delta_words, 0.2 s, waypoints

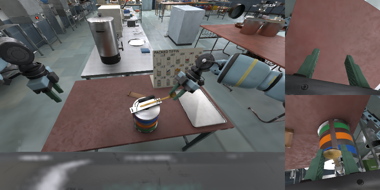R 169 394 343, -54 81 -22, 37 0 -93, 32. L -400 342 300, 0 100 0, -38 0 92, 52. Base. Head 0 49. Camera 588, 0 75 66, 100 0 0

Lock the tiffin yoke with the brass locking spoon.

R left 21 near 8 tipaway 0 close 32 L right 0 B500500500 E500500
